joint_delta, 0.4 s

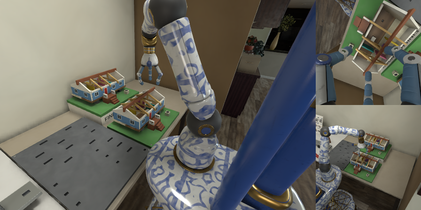R joints -22 25 -70 99 21 74 -52, 404 -223 268, -5 -1 -100, 100 0 -5, 79, tips 0 -48 146, 41 24 147, -41 24 147. Torso joints 537. Base. Camera 27 415 558, 38 -77 -51, -88 -48 7

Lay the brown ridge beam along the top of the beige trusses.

done
